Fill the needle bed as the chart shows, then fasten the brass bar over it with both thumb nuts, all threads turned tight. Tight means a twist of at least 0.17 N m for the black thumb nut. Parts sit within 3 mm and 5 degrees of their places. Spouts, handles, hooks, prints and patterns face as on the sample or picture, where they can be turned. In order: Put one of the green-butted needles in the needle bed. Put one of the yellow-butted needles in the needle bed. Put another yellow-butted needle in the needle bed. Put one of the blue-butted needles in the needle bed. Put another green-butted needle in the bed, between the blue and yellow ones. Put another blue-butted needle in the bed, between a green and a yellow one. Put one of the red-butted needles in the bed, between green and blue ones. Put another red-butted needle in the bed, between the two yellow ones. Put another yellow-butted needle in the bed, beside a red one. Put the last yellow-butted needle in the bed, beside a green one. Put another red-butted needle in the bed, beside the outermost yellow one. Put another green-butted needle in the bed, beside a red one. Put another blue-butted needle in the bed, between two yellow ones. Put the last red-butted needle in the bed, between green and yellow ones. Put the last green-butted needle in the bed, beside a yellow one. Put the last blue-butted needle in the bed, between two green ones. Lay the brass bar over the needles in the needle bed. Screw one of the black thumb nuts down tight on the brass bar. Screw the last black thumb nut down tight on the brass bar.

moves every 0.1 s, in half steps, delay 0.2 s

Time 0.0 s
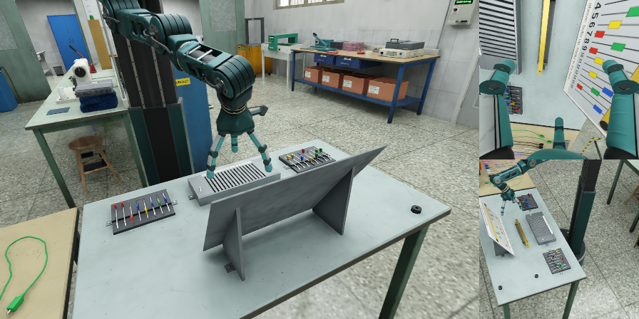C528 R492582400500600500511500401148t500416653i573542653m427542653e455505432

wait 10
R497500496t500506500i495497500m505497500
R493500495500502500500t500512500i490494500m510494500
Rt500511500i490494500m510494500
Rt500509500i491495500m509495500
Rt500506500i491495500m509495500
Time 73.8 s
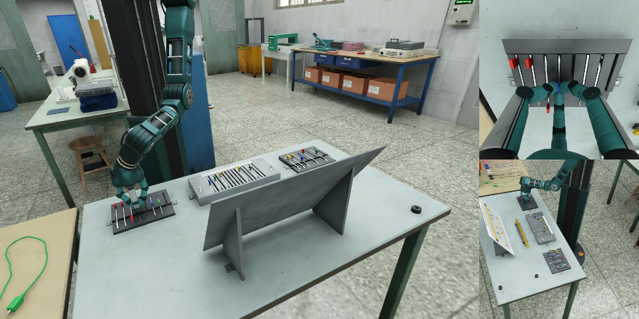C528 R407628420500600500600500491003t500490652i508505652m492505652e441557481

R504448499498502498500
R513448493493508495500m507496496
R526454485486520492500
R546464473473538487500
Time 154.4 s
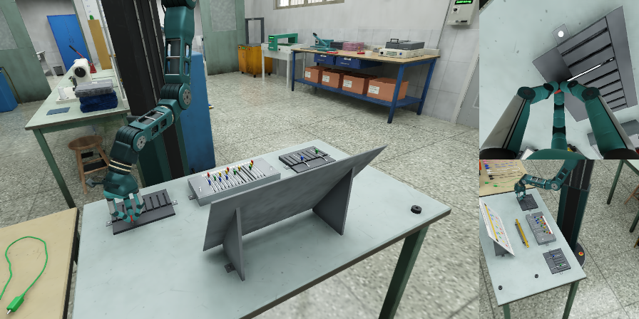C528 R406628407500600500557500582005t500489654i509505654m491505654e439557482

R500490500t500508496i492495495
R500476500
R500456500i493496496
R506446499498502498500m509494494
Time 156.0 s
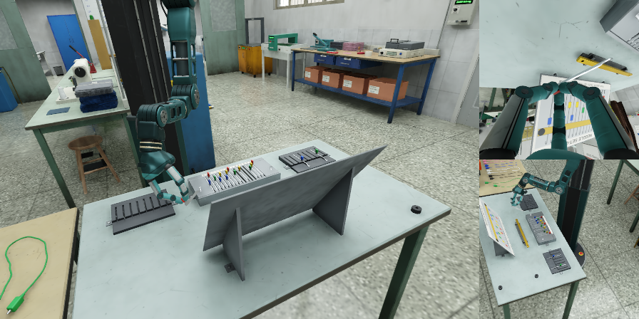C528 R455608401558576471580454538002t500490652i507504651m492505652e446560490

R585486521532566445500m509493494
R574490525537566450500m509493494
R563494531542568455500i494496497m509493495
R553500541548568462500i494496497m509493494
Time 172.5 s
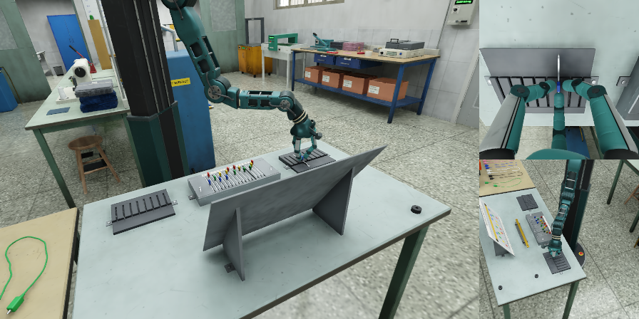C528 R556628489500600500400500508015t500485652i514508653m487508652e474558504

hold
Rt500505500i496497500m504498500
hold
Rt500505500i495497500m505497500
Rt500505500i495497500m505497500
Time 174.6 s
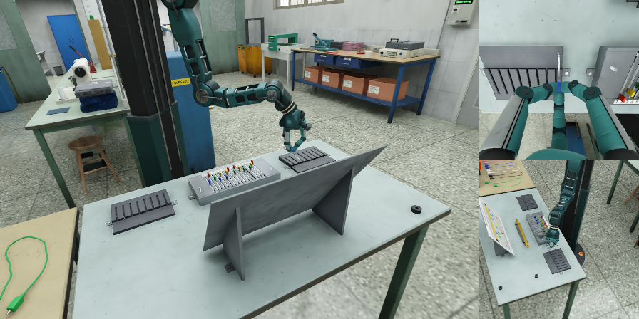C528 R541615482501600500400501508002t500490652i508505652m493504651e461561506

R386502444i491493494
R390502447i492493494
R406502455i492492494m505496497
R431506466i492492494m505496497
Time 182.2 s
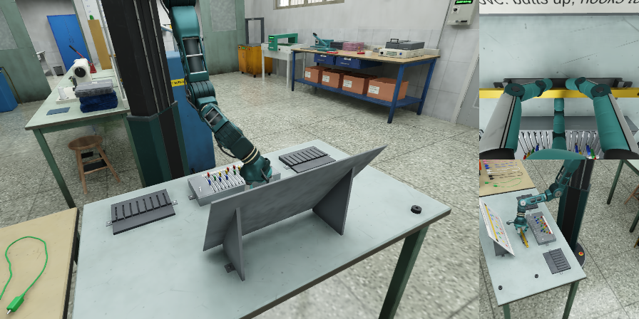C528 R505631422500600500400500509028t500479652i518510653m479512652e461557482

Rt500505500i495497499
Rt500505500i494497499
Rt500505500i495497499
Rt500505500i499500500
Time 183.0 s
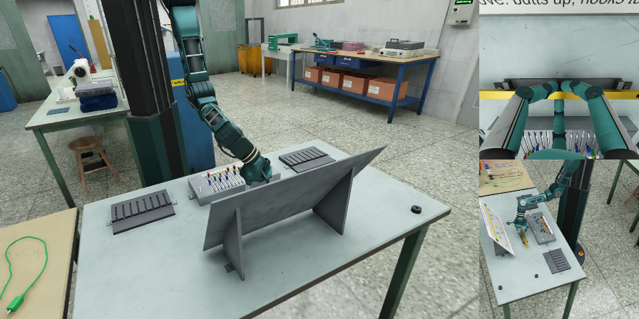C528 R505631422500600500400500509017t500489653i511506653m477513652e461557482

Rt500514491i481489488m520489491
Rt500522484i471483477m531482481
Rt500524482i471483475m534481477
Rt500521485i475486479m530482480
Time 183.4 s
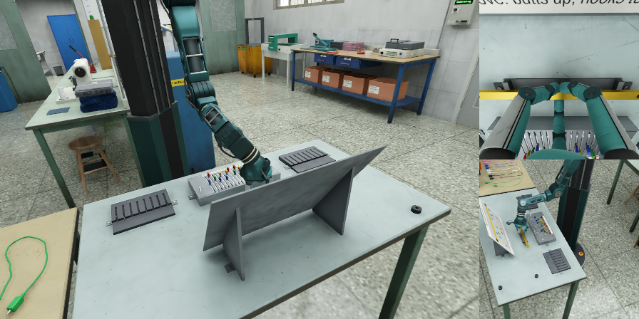C528 R505631422500600500400500509010t500494652i506504650m478513652e461557482

Rt500516490i481489486m524486486
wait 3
R500496500
R500492500
R500488500
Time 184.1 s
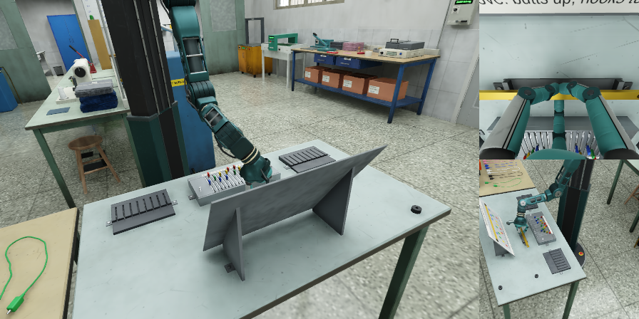C528 R505631422500600500400500509009t500494651i506503650m479512652e461557482

R500480500t500519488i478488483m527484484
R500462502t500521486i476486480m530483481
R499446504t500523483i473485476m533481477
R491440516
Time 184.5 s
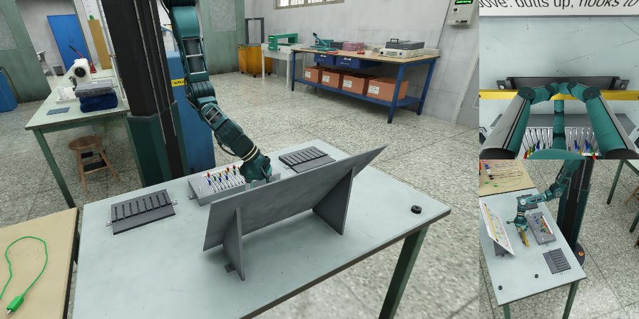C528 R505628422500600500400500509009t500494651i506503650m479512652e461557483

R481450530502500500500
R471470550t500523484
R460488567502500500500i474485477
R452496578504498497500
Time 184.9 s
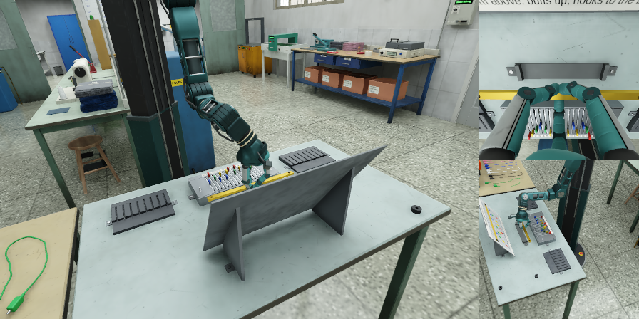C528 R502617426501600500400501509008t500494651i505503650m479512652e459559487

R452498580
R460498569
R467500553502500500500
R482504532
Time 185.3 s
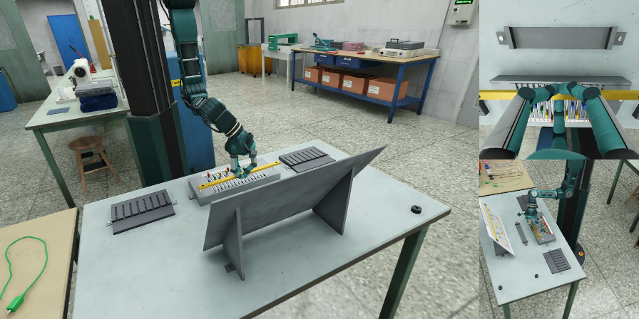C528 R493617442502600501400502508008t500494651i505503650m479512652e452562503

R490510514
R498510502
R500506500
R500502500
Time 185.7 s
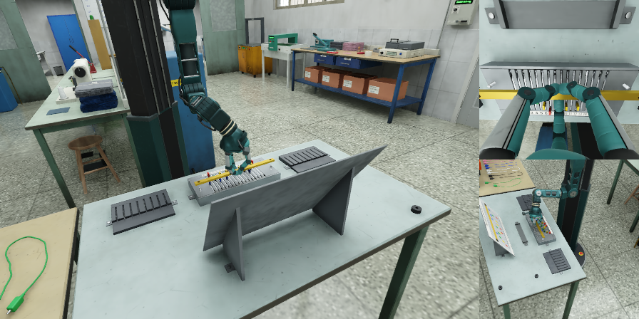C528 R489618448502600501400502508008t500494651i505503650m479512652e448562511

hold
hold
hold
R502500500502500502500
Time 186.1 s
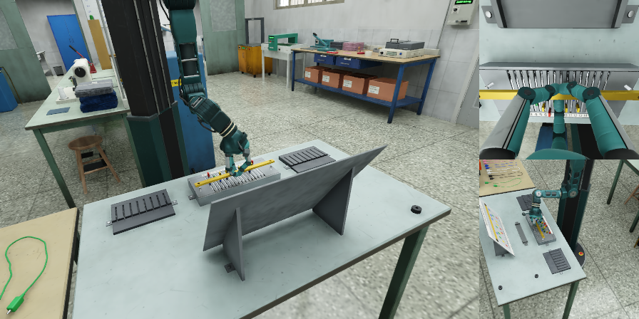C528 R489619448502600502400502508008t500494651i505503650m479512652e448562511

R504504499505502505500
R504506499503502506500
R500508500501500504500
R498510502
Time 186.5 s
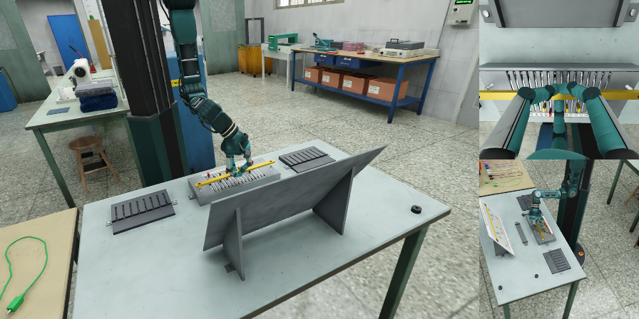C528 R490620448500600504400500509008t500494651i505503650m479512652e449562510

R500508502
R500508502
R500508500
R500508500
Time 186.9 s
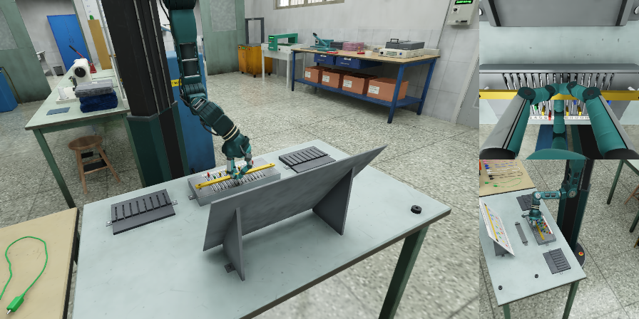C528 R490622448499600504400499509008t500494651i505503650m479512652e449562509

R500508500
R500506500
R500502500
hold
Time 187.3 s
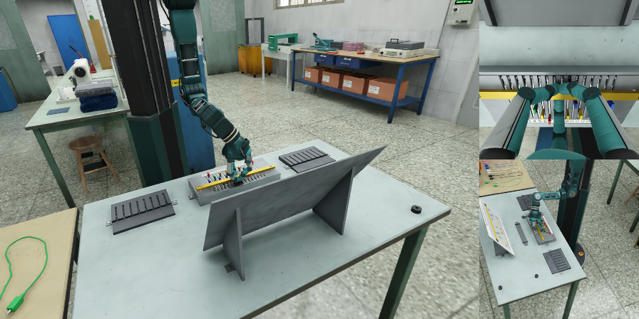C528 R490625448499600504400499509008t500494651i505503650m479512652e449562509

hold
R498500500t500517489i480489485m524486486
R498498500t500505497i494496496m508496497
Rt500499500i501500500m499500500
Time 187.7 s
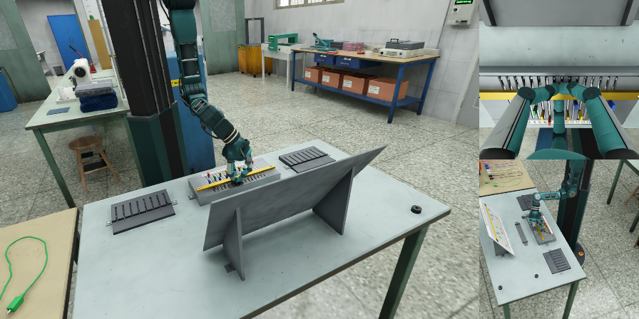C528 R490625448499600504400499509008t500494651i505503650m479512652e449562509

Rt500499500
Rt500499500i501501500m499501500
Rt500498500i502501500m499501500
Rt500492500i507504501m495503500
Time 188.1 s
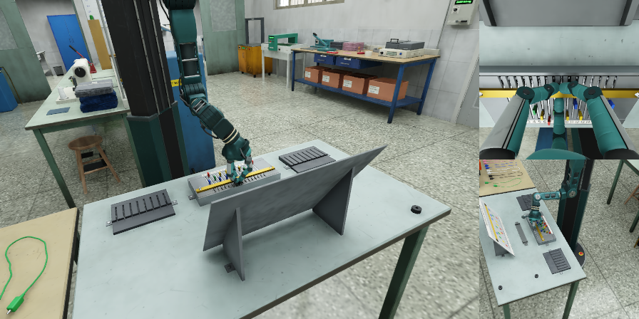C528 R490625448499600504400499509013t500492651i507504650m477513653e449562509

Rt500482501i514508502m490506500
R500494500t500479501i517510502m488507500
R500486500m492504500
R500470500t500493500m497501500
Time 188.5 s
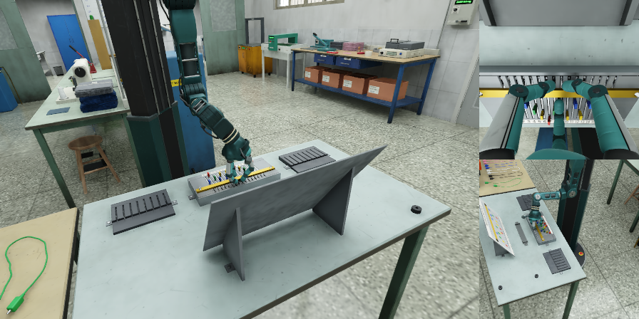C528 R490625448499600504400499509032t500480652i516509652m471517653e449562509

R500456502i504502500m502499500
R500444502498500498500m503498500
R500442500496500499500m504498500
R500452500496500499500m504498500
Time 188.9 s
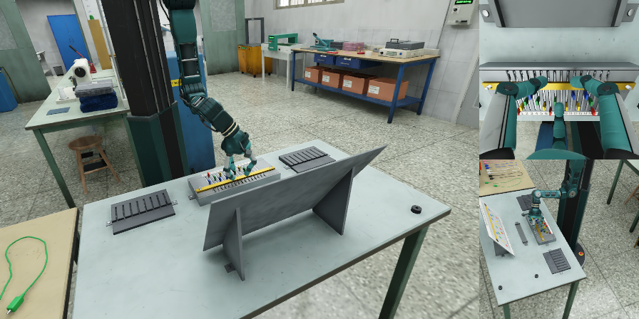C528 R490617448499600503400499509051t500469652i526515652m466519653e449562509

R500468500496500501500m504498500
R500486500498500500500m504498500
R500496500
hold
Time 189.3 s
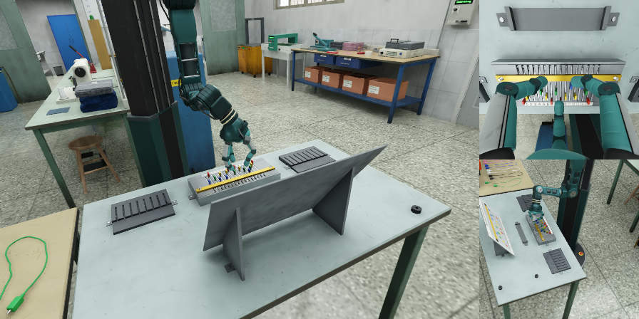C528 R490609448500600500400500509048t500469652i527516652m471517653e449562510

hold
hold
B500500503
B499500511
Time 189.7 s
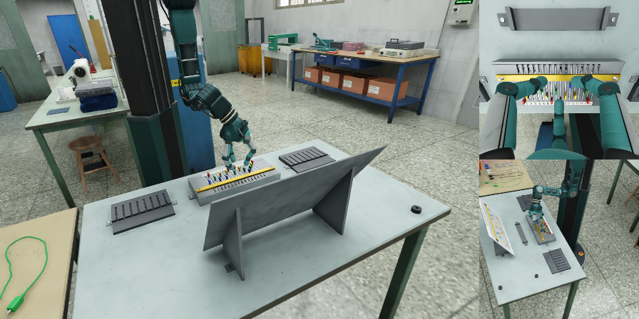C528 R490609448500600500400500509046t500469652i527516652m473516653e449562510

B498500524
R502500502 B497500536
B496500546
B494500556
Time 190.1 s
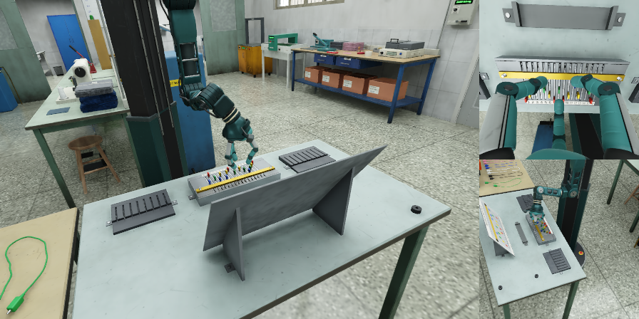C528 R492609451500600500400500504046t500469652i527516652m473516653e448562511

B494500564
B494500570
B494500574
B493499578
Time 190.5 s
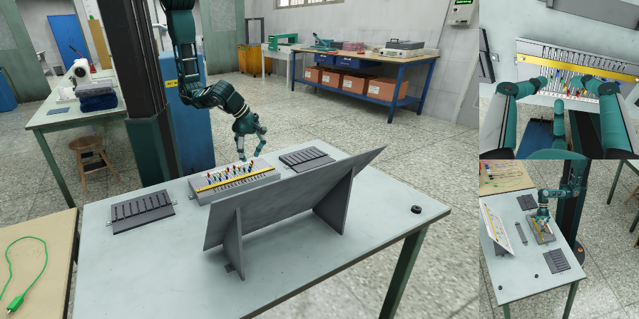C528 R500609464500600500401500487046t500469652i527516652m473516653e447562515

B493499579
B493499577
B494499572
B495499568
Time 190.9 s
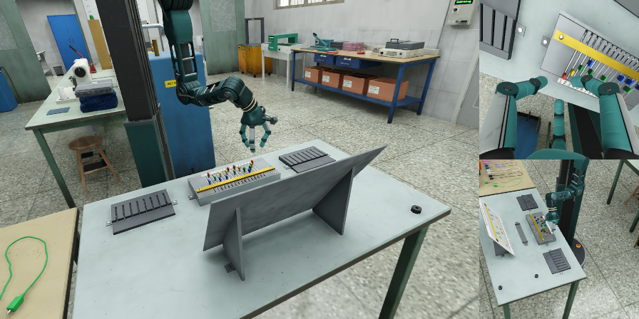C528 R507609482500600500407500464046t500469652i527516652m473516653e443562519

B496499561
B496499553
B497499542
B498499530
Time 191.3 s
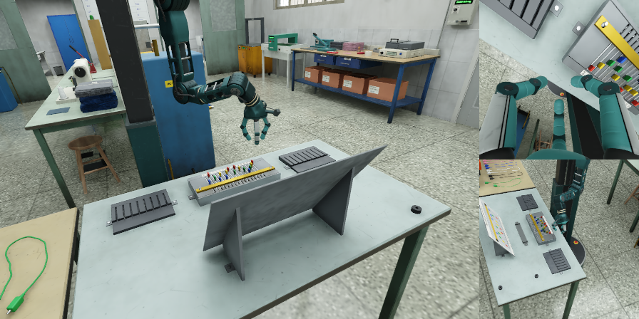C528 R510609498500600500415500447046t500469652i527516652m473516653e440562522

B499499518
R500500498 B503499507
B513499501
B528499502
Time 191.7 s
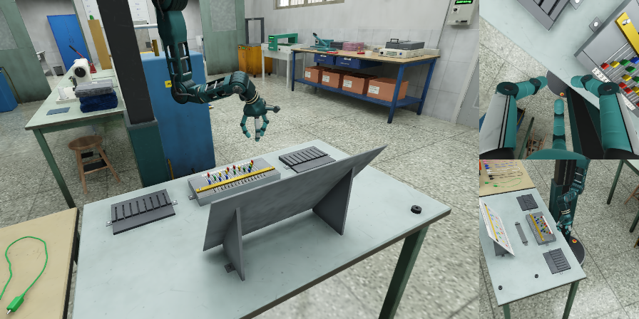C528 R510608505500600500419500441046t500469652i527516652m473516653e438562524

B542500509
B552501512
B557501511
B557501508
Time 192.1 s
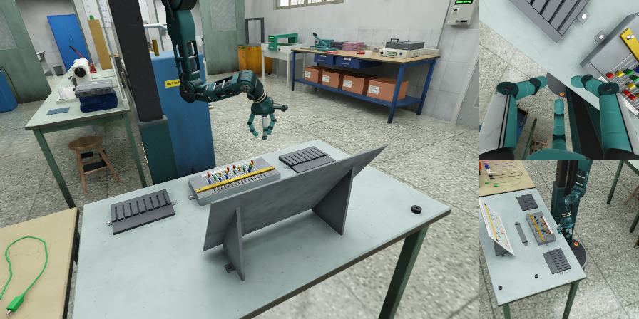C528 R520608508501600500419501442046t500469652i527516652m473516653e447562528

B551502508
B540502507
B526502505
hold
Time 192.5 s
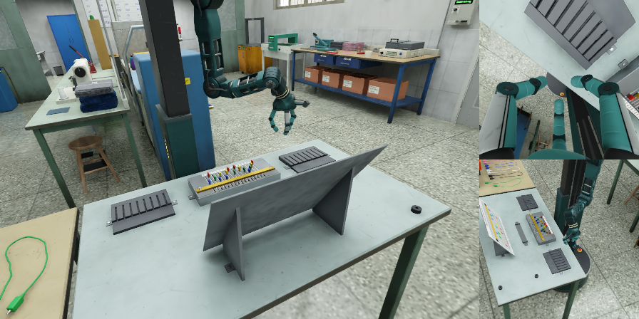C528 R543609519500600500419500441046t500469652i527516652m473516653e469562537

hold
hold
hold
hold
